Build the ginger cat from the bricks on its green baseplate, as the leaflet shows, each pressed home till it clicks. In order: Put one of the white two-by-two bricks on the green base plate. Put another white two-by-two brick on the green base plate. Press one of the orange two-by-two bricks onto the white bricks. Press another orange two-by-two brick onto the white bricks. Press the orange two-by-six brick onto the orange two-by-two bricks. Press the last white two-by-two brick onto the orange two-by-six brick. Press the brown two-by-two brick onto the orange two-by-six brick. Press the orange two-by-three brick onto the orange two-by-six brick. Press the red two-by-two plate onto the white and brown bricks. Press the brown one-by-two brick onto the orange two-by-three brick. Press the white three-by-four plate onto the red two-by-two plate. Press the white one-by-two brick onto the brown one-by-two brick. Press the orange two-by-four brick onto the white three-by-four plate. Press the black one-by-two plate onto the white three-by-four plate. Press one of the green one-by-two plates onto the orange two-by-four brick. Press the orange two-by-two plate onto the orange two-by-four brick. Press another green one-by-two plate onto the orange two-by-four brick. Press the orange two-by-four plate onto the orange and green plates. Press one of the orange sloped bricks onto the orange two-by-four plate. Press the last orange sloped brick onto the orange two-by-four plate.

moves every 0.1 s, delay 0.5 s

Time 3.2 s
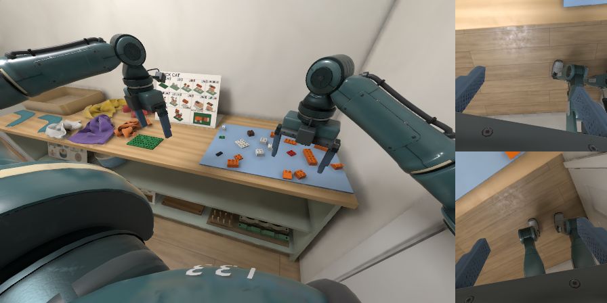C539 R546570329500600500585500448110e587546275 L441563359500600500585500448110e390522305 E532539

hold
B501501501
B502504505
B505507510
B507511516
B510515520
B512519525
B514523530
B515526534
B517529538
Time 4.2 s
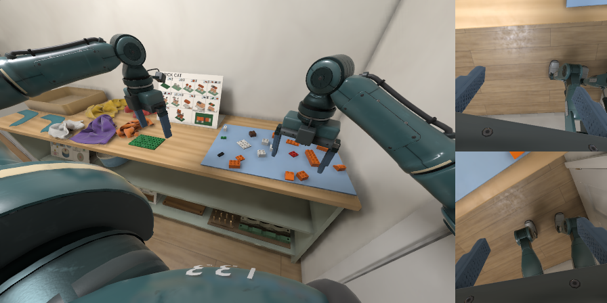C539 R546570329500600500585500448110e587546275 L441563359500600501585500448110e390522305 E532539

B519531541
B520533544
B521536547
B522537549
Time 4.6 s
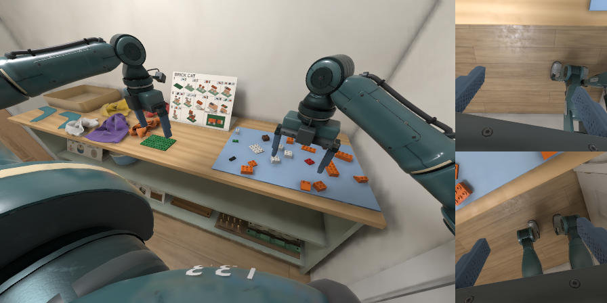C539 R546570329500600500585500448110e587546275 L441563359500600501585500448110e390522305 E532539

B523539551
B523540553
B523541554
B524541554
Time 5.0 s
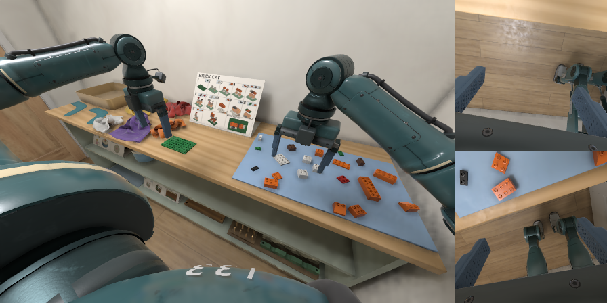C539 R546570329500600500585500448110e587546275 L441563359500600501585500448110e389522305 E532539

B524541554
B524540553
B523540552
B522538550
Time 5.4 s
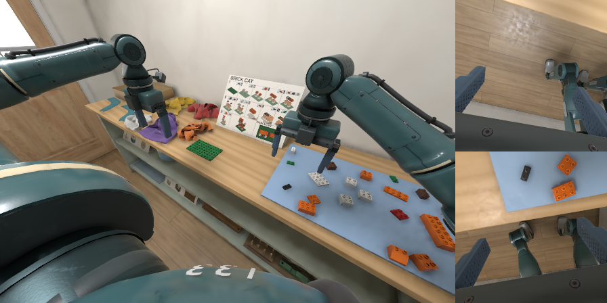C539 R546570329500600500585500448110e587546275 L441563359500600500585500448110e389522305 E532539

B521536547
B520534545
B519532542
B517529539
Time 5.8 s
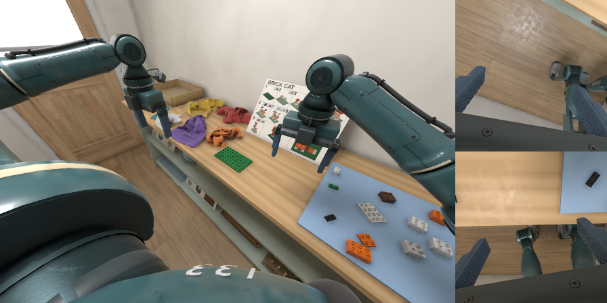C539 R546570329500600500585500448110e587546275 L441563359501600500585500448110e390522305 E532539

B516526535
B514522530
B512519526
B510516522
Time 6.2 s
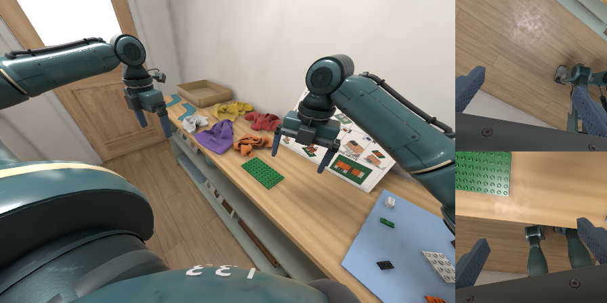C539 R546570329500600500585500448110e587546275 L441563359501600500585500448110e390522305 E532539

B508513517
B506509512
B503505506
hold
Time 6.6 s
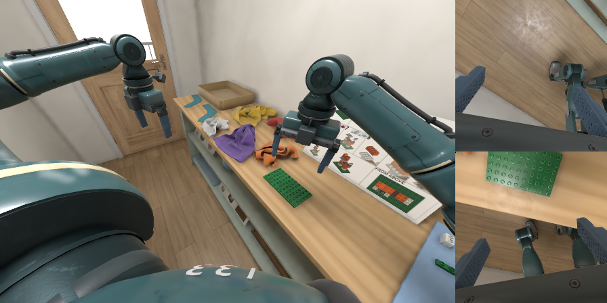C539 R546570329500600500585500448110e587546275 L441563358501600500585500448110e390522305 E532539

hold
hold
hold
E499500
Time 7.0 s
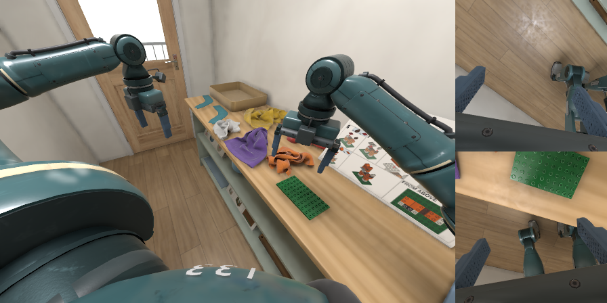C539 R546570329500600500585500448110e587546275 L441563359501600500585500448110e390522305 E532539

E487501
E463503
E431506
E399510
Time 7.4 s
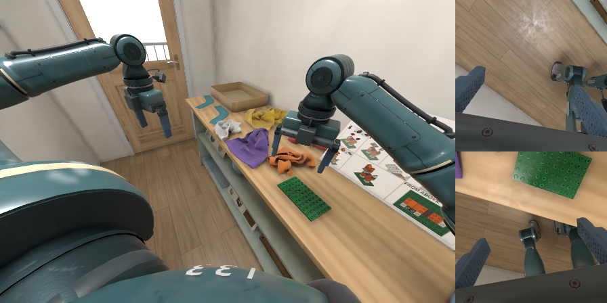C539 R546570329500600500585500448110e587546275 L441563359500600500585500448110e390522305 E532539

E372512
E353514
E345514
E347514
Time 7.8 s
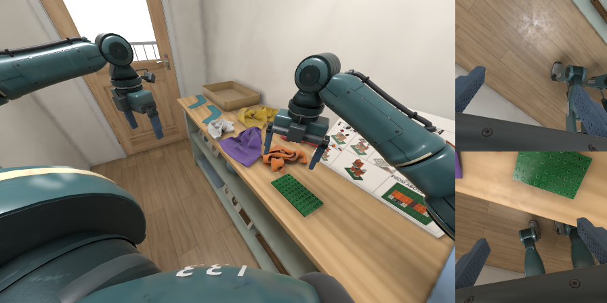C540 R538570333500600500589500455110e583546282 L431563353500600500589500455110e384522296 E528539

E359513
E382511
E412508
E448505
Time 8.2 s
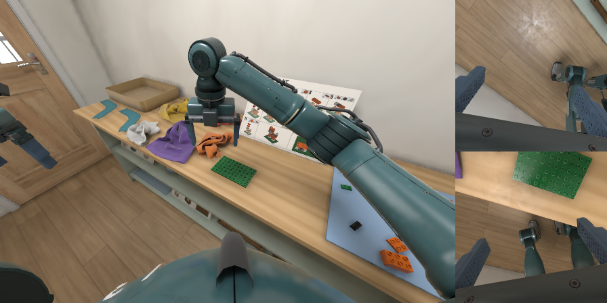C543 R481569338500600500600500507110e546545318 L378562301500600501600500507110e368521228 E497542

hold
hold
hold
hold
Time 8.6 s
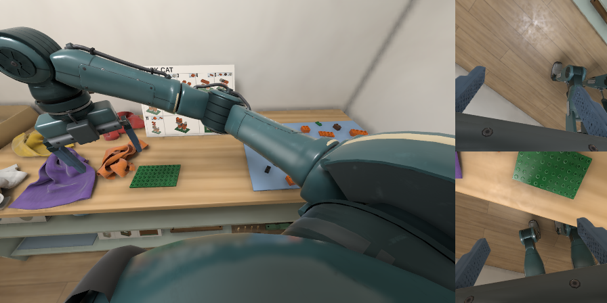C546 R425568310500600500579500561110e491544329 L361561223500600501579500561110e392520156 E463545

hold
hold
R509500505500501500500e507500508
R520500511500502500500e518498519
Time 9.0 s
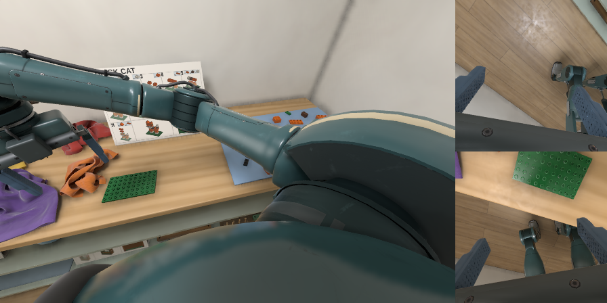C546 R416568300500600500571500570110e479544327 L363561205500600501571500570110e403520143 E456546

R533500519500504500500e532491531
R542500523500505500500e542485536
R548500526500505500500e550480537
R550501526500505500500e555476532
R550501527499506499500e558477527
R551500527499506499500e558486521
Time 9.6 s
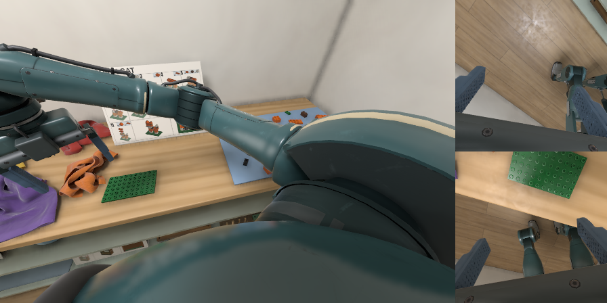C546 R420568302500600500572500570110e482544331 L363561205500600501571500570110e403519143 E456546

R551500527500506499500
R551501527500506499500
R550500527500506499500
R550500527500505500500
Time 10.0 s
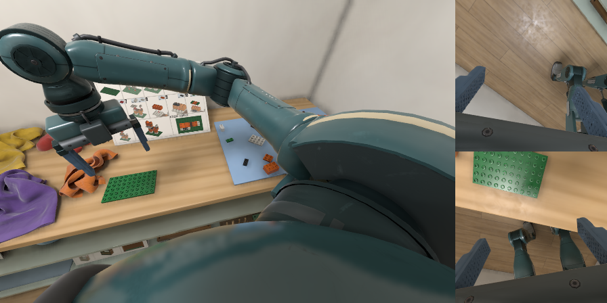C546 R439568313499600501577500564110e503536346 L363561205500600501571500570110e403520143 E456546

R550501527500505500500
R550501527500506499500
R550501527500506499500
R551501527500506499500
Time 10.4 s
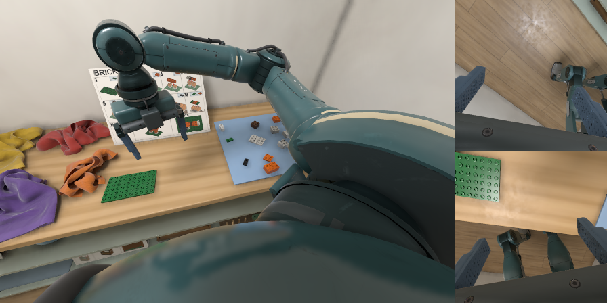C546 R460569324500600500582500557110e527533354 L363561205500600501571500570110e403520143 E456546

R550501527500505499500
R550500527500505499500
R551500527500506500500
R551501527500506500500
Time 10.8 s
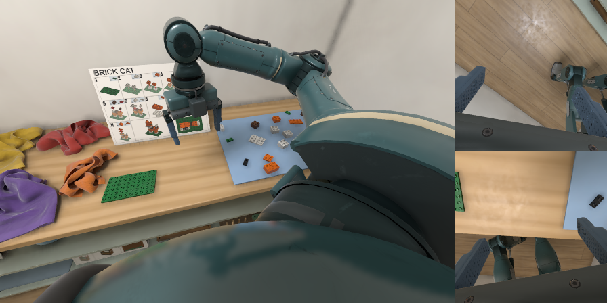C546 R481569336499600500586501550110e551536353 L363561205500600501571500570110e403520143 E456546

R550501527500506500500
R550501527500506499500
R550500527501506499500
R551500526501505499500
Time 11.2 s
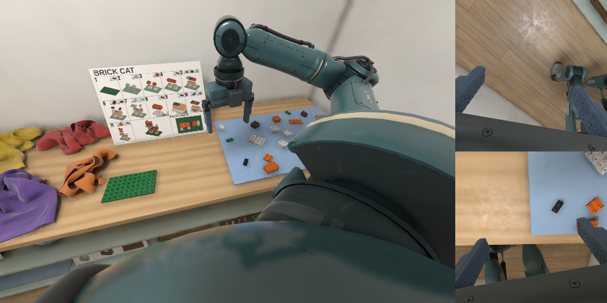C546 R503569348500600500590500543110e574537345 L363561205500600501571500570110e403520143 E456546

R548501525500505499500
R544501524500505499500e513501484
R534501519500504500500e509503490
R524500513500503500500
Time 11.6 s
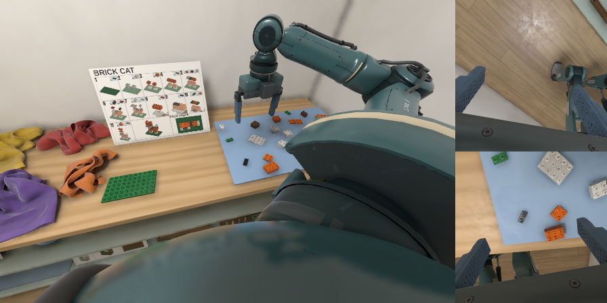C546 R524570359499600499594501535110e591536333 L363561205500600501571500570110e403520143 E456546

R513500506
hold
hold
hold
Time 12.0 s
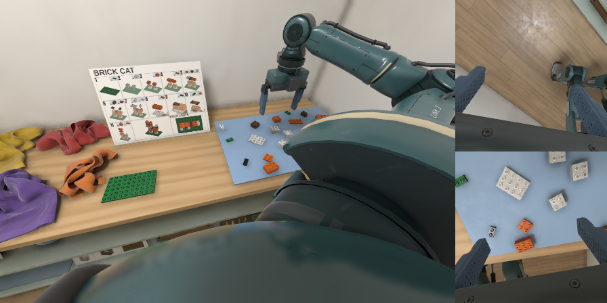C546 R544570370500600500596500528110e599535324 L363560205500600501571500570110e403520143 E456546

R504508504501500500460
R509517508500499500460
R515528513500499500460
R519535517500499500460
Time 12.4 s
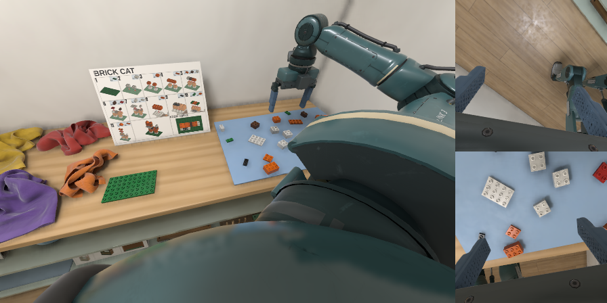C546 R551570374500600499597501525110e601536322 L363561205500600501571500570110e403520143 E456546

R523541519500498500460
R523542520501498500463
R520540517
R515537514501499499500
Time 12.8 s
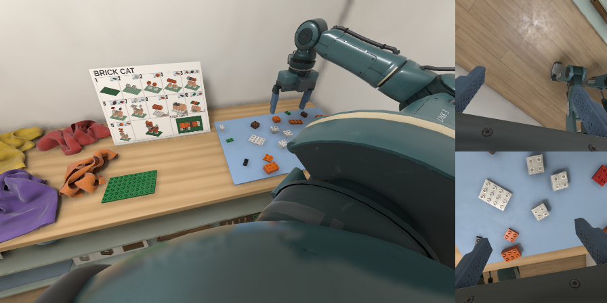C546 R552574375500600500597500526101e601536321 L363561205500600501571500570110e403520143 E456546

R510531509
R505522505500499500500
R502511502
hold
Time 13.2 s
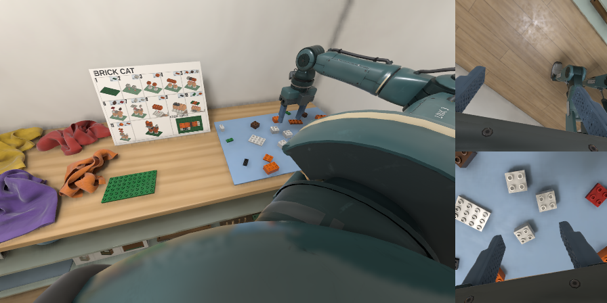C546 R561590383500600500596500528065e602535320 L363561205500600501571500570110e403520143 E456546

hold
hold
R501505500
R501511500
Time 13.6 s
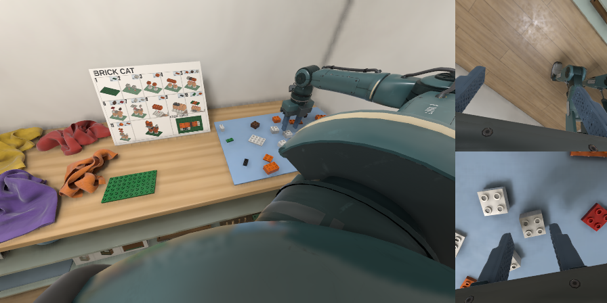C546 R566603388500600500596500529046e600535322 L363561205500600501571500570110e403520143 E456546

R501513500
R500512500
R500510500
R500507500
hold
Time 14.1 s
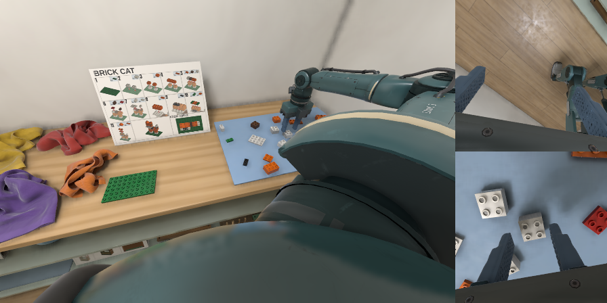C546 R566605388500600500596500529046e600535323 L363561205500600501571500570110e403520143 E456546

R500501500
R500500500500500500460
R500500500500500500460
R500500500500500500460
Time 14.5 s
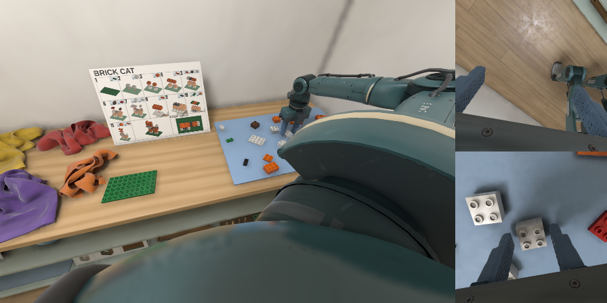C546 R566610388500600500596500529046e600535324 L363561205500600501571500570110e403520143 E456546

hold
hold
R500500500500500500460
R500500500500500500466
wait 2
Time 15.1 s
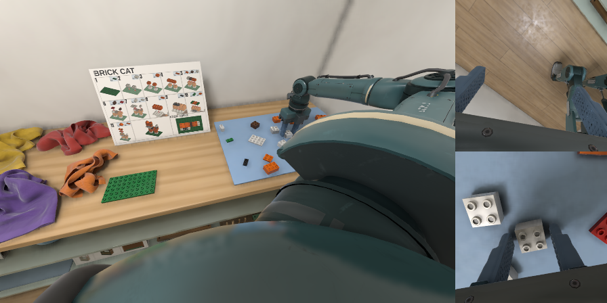C546 R566611388500600500596500529046e599535324 L363561205500600501571500570110e403520143 E456546

hold
R500491500
R500481500
R500477500e504502495
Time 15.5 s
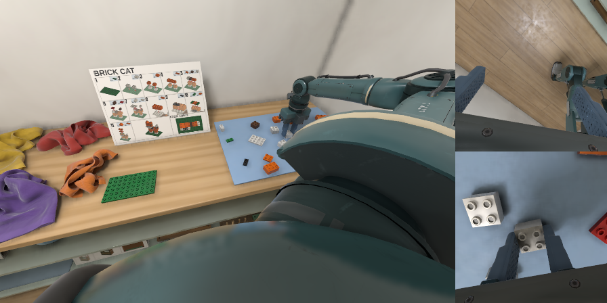C546 R566611388500600500596500529031e599535324 L363561205500600501571500570110e403520143 E456546

R500480500
R500487500
hold
hold
hold
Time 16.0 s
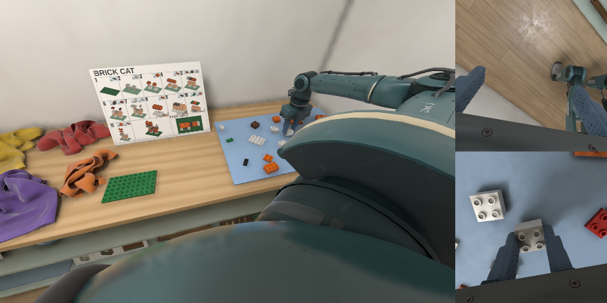C546 R566606388500600500596500529031e600535323 L363561205500600501571500570110e403520143 E456546

R492496497500498500500
R483492493500496500500
R469493488500492500500
R459497483500489500500
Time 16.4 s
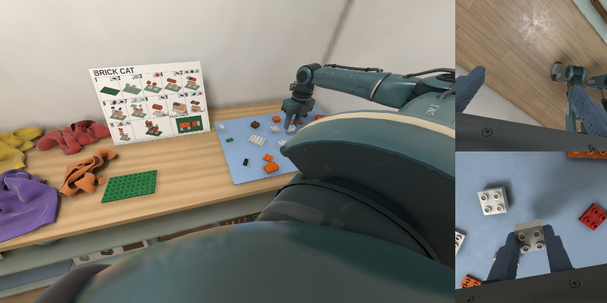C546 R566601388500600500596500529031e601535322 L363561205500600501571500570110e403520143 E456546

R452500480500487500500
R450500479500486500500
R449500479499486501500
R449500479499486501500
